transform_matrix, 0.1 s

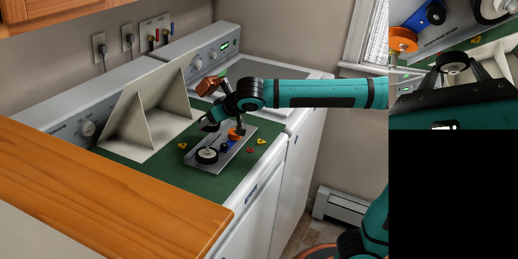R 615 126 100, 68 -18 -72, 26 97 0, 74. Camera 56 1133 743, 45 -73 -51, -84 -54 3
matrix: -0.691 0.256 0.676 0.615 0.184 0.967 -0.178 0.126 -0.699 0.002 -0.715 0.100; gripper: 0.074

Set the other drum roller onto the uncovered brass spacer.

matrix: -0.728 0.281 0.626 0.594 0.212 0.960 -0.184 0.055 -0.652 -0.001 -0.758 0.108; gripper: 0.064
